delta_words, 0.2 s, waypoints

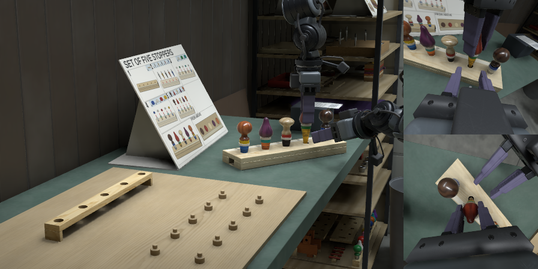R 274 337 1596, 0 100 0, -4 0 -100, 34. L 310 376 1547, -57 36 74, 79 -1 61, 43. Base. Camera 439, 0 23 97, 100 1 0

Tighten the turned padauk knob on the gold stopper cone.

R down 13 near 1 open 11 L right 0 B500500500
